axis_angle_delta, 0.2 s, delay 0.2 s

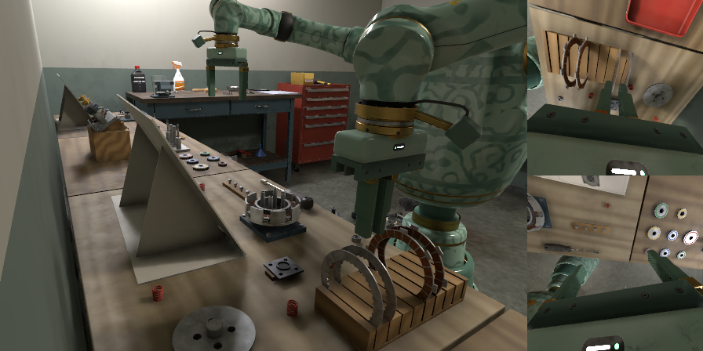R 501 -367 262, 0 0 -100, 36 -93 1, 110. L 589 260 151, 1 0 -100, 100 2 1, 13. Base. Camera 907 526 342, -49 -82 -31, -86 51 2

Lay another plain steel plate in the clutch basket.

right position: 0.0 0.0 0.0; rotation: 0.01 -0.11 0.99 0.1
left position: 0.0 0.0 -3.5
base: 0.0 0.0 0.0
